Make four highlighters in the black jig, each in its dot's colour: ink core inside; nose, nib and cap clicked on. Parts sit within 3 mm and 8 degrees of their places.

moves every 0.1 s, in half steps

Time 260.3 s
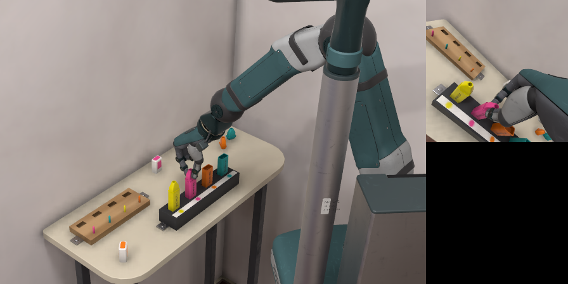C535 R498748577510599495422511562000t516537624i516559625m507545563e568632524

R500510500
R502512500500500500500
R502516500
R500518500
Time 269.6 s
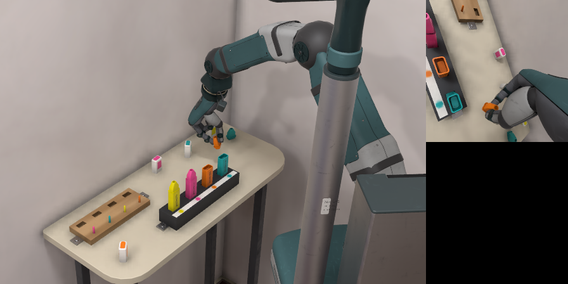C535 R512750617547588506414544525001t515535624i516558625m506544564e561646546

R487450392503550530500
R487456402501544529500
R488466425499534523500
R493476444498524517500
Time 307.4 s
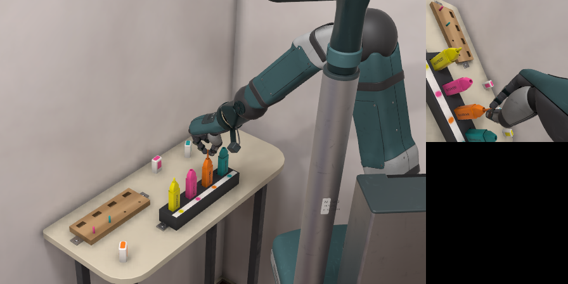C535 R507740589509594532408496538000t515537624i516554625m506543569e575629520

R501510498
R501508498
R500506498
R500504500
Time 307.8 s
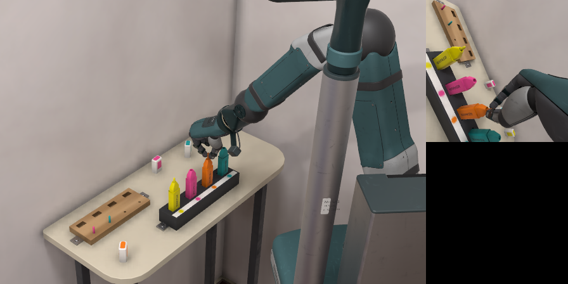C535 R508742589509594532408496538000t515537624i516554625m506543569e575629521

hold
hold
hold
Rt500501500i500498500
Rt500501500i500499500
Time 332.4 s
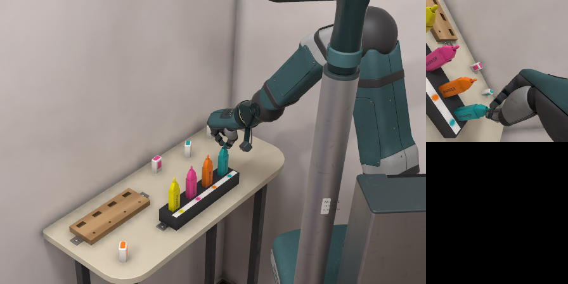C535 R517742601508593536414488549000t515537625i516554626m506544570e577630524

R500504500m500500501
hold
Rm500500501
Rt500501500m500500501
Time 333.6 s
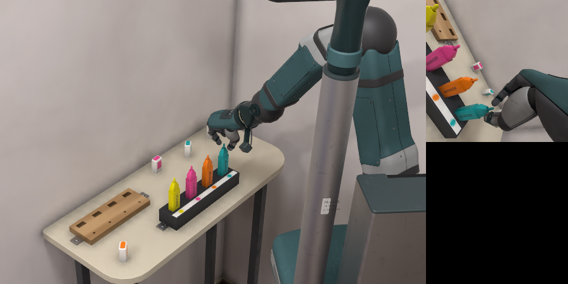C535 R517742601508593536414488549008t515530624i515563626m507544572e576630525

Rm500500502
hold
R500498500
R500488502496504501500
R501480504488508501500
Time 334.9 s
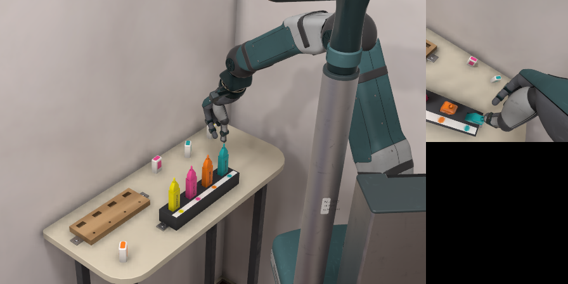C535 R514739606515597480443525578009t515530624i515564626m507544574e570635534

R502514500498504500500
R502516500
R500514500500500500500
R500518500
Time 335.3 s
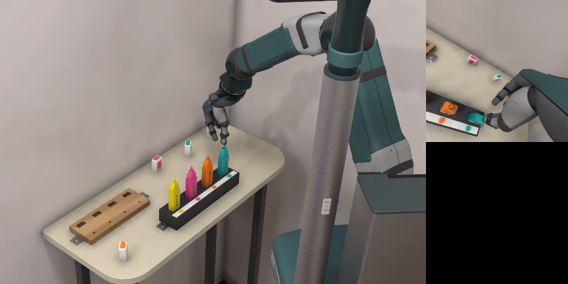C535 R514741606515597479444526578011t515528625i515564626m507544574e570636536

R500522500
R500520500
Rt502504500
Rt502505499
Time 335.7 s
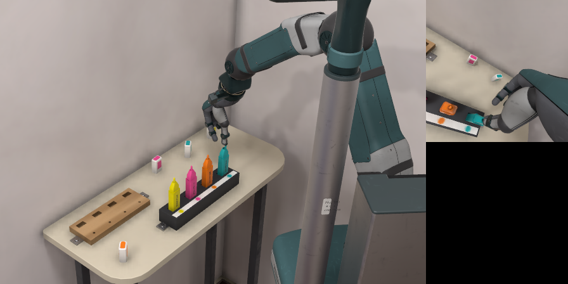C535 R514741606515596479444526578014t514525625i515564626m507544574e569636536

Rt502506499
Rt502507499
Rt503508499
Rt503508499
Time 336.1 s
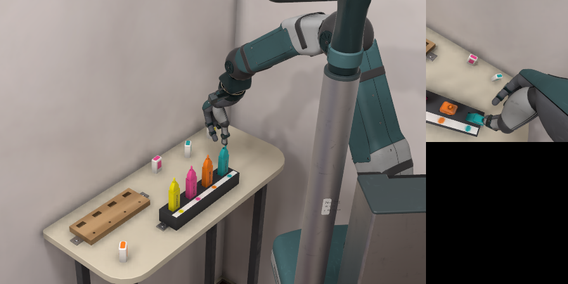C535 R514741606515596478444527578013t514526624i515564626m507544574e569637536

Rt503509499
R500508498t503509499
R500496498t503509499
R500486498
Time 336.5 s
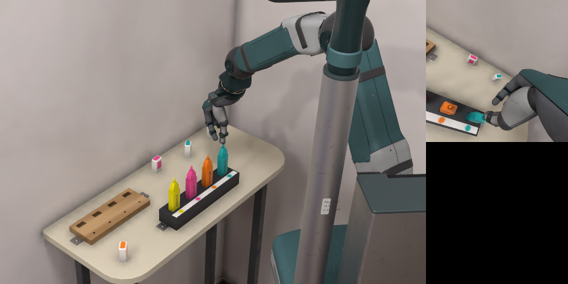C535 R514740606515596478444527578005t517534624i515564626m507544574e569636536

R500480502500504502500t501498500i500505500
R501484514495522505500t499488501i500509500
R501494529488540509500t498486501
R501504539482558512500
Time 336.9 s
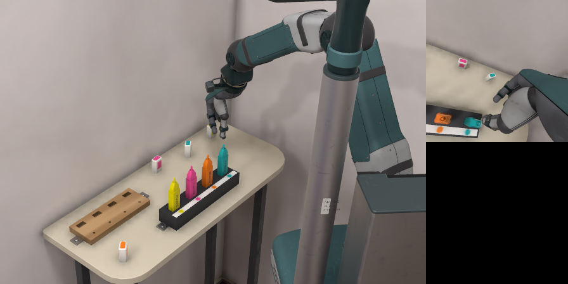C535 R514738610506595470460529587019t516524625i515572626m507544574e570636537

R502510545480570513500
R503514549480574513500
R503514549480574513500t500499500
R505514546482574512500
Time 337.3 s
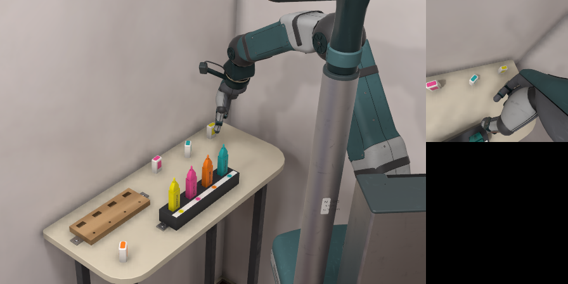C535 R513740619477589461507541591023t515521625i515573626m507544574e568641544

R504514544482574512500
R504514544484574510500
R502514543484574510500
R501514541485572508500
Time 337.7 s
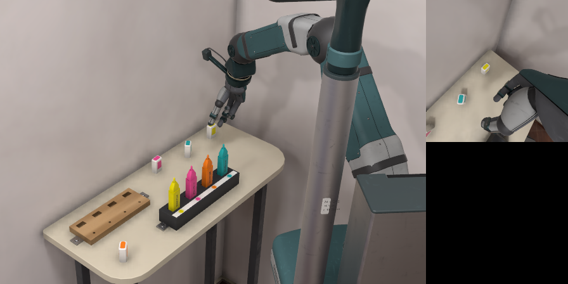C535 R513743627453583469544552573023t515520625i515573626m507544574e566647551

R501514541485572508500
R501514541485572508500
R499514539487572505500
R497512540487572505500
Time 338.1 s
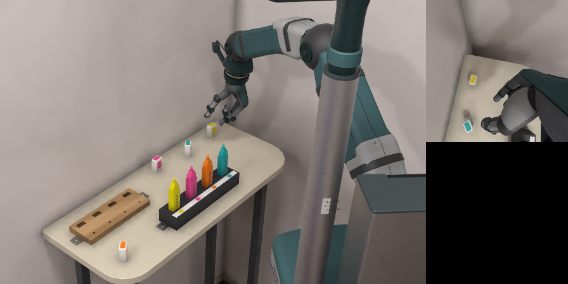C535 R512746637438578490571561535023t515520625i515573626m507544574e564653557

R497512540488570503500
R497512538488570501500
R495512538488570501500
R490510537490570500500
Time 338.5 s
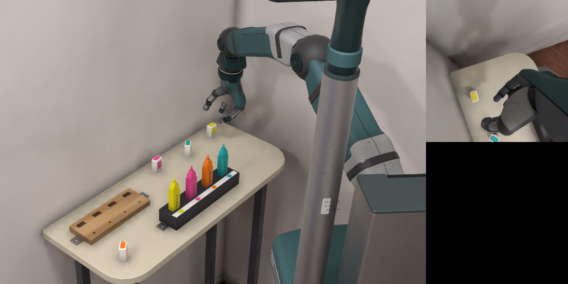C535 R511748646438577516576563489023t515520625i515573626m507544574e561662563

R490510535491566498500
R493510532493556497500
R496510526496546499500
R496512517498532499500
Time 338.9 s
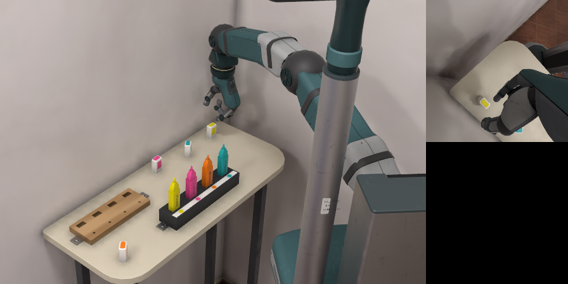C535 R510751654452579537563561452023t515520625i515573626m507544574e557674569

R496516511498518499500
R499518506500508500500
R500516502
R500508500500500500500
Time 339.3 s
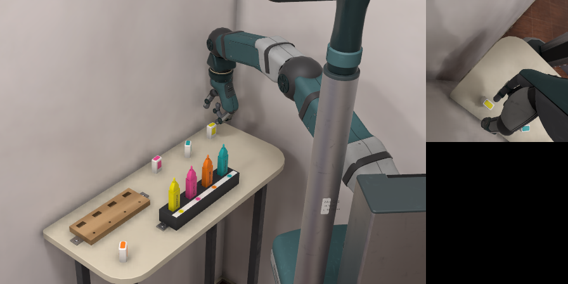C535 R510754656454580539561560449023t515520625i515573626m507544574e556678570

R500504500
hold
hold
R500506500
R500518498
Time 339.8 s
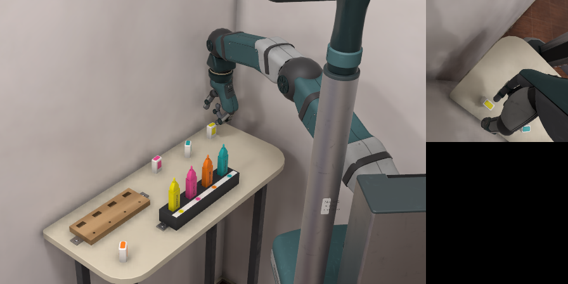C535 R510755656454580539561560448023t515520625i515573626m507544574e556679571

R500528498
R500534498
R500538500
R500536500t500502500i500497500
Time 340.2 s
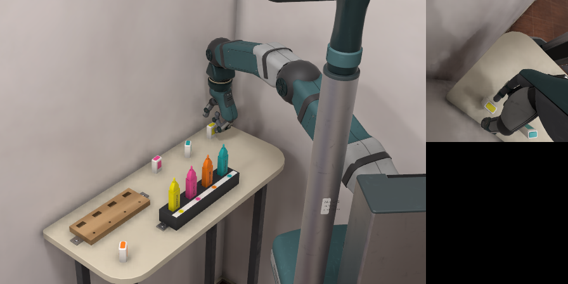C535 R510762655454580539561560448023t515520625i515573626m507544574e556681571

R500526500t500505499i500494499m500500499
R500514500t500501500i500498500m499500500
R500506500t500501500m500500501
Ri500501500m500500501
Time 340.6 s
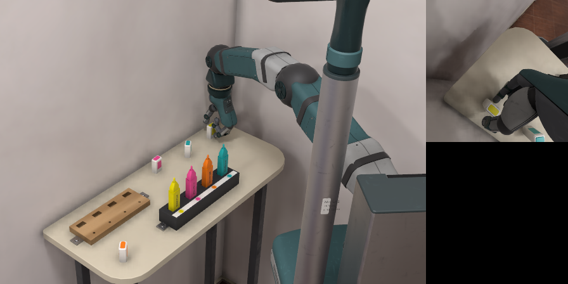C535 R510766655454580539561560448019t515523624i515570626m506543574e555683572

Rt500504500i500494500
Rt500505500
Rt500505500i500494500
Rt500504500i500494500
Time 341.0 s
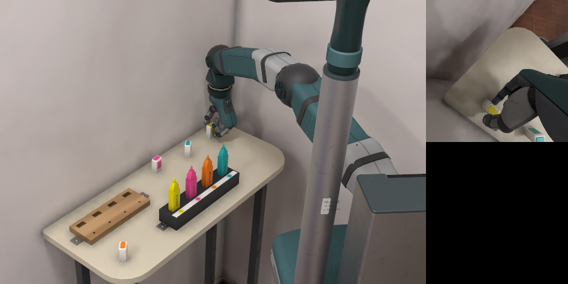C535 R510766655454580539561560448012t516527624i515565626m506543574e555683572

Rt499500500i500497500
Rt500503499i501495498m500500498
Rt500505499i501494498m500500497
R500496500m500500497
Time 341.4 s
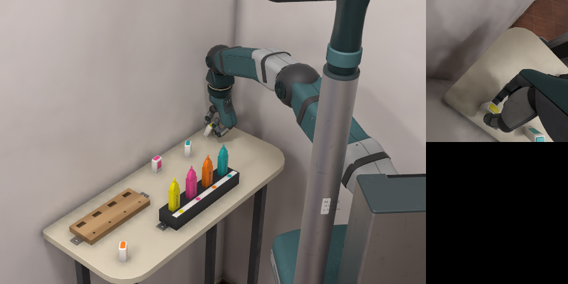C535 R510766655454580539561560448008t515529624i516560625m506544573e555683572

R500488500m500500497
R502480500m500500497
R502478500
R500480500
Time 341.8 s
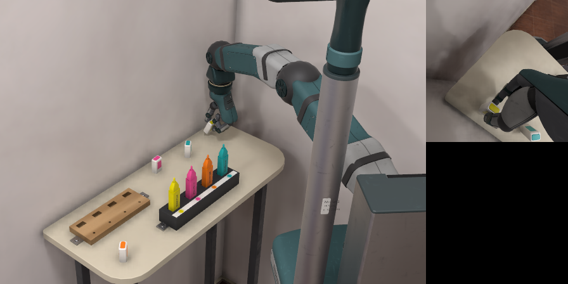C535 R510762655454580539561560448007t515530624i516559625m507544569e556681571

R500486500
R500492500
hold
hold
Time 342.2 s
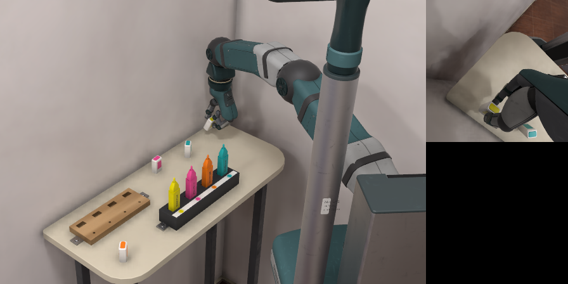C535 R510760655454580539561560448007t515530624i516559625m507544569e556681571

hold
R499498494500494500500
R498494484502486501500
R496486464505466503500
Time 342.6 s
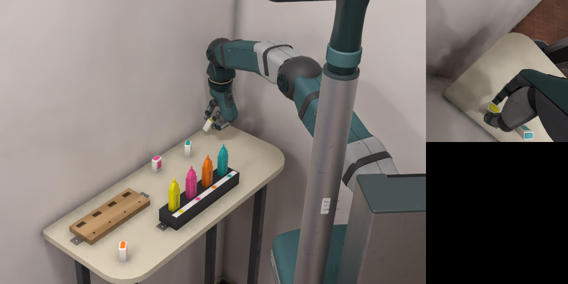C535 R509760653451579536564561454007t515530624i516559625m507544569e556678570

R492480447507448503500
R489476435509436502500
R488476431511430502500
R487474429511428502500
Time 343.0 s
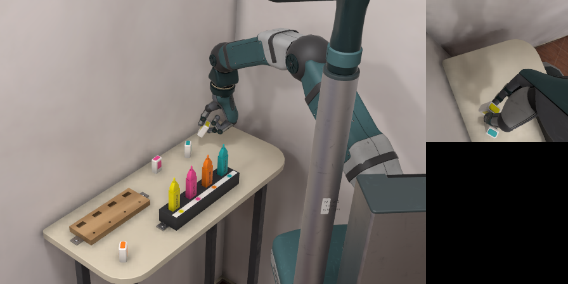C535 R506755640438576517576564488007t515530624i516559625m507544569e558661561

R485474429512428499500
R484474430512428499500
R484474430512428497500
R482472430514428497500
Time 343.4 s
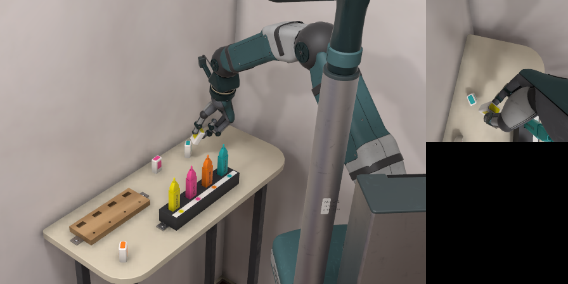C535 R503750624436577490570563534007t515530624i516559625m507544569e561650551

R480472431516426496500
R479472429516426496500
R479472427515426494500
R478472425517424494500
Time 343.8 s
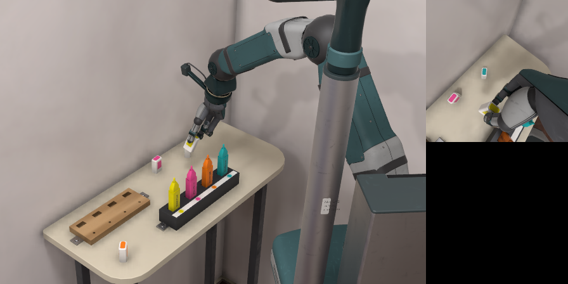C535 R499743606454582466536553577007t515530624i516559625m507544569e563642541

R476474425519424493500
R474472424519424493500
R473472422519422493500
R475472420521422493500
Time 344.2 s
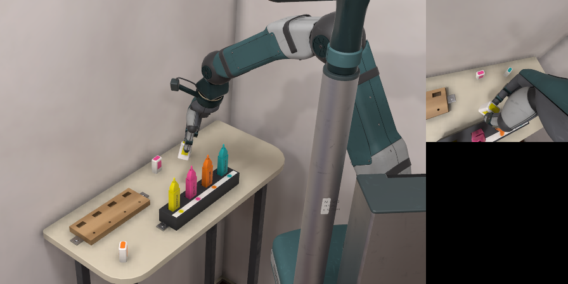C535 R495738590481589459489539591007t515530624i516559625m507544569e565636532

R475472420523422493500
R474472418523422493500
R475474420523424493500
R479478427521432493500
